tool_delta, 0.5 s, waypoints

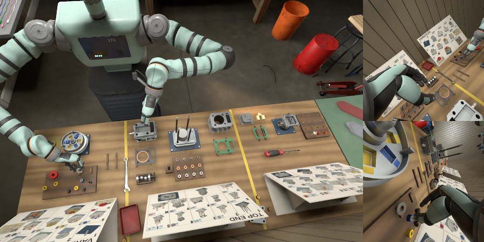R -436 899 188, 9 87 -49, 98 0 18, 9, tips 13 24 104, 13 55 106, 6 37 63. L -119 686 355, -26 97 1, 3 0 100, 30, tips 13 -18 105, 18 -61 105, 4 -60 105. Base. Camera 965, 4 89 44, 100 -5 0

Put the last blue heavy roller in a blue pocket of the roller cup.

R475500536492480488500t500500500i500500500m500500500 L500500500500500500501t500500500i500500500m500499500 B500500500
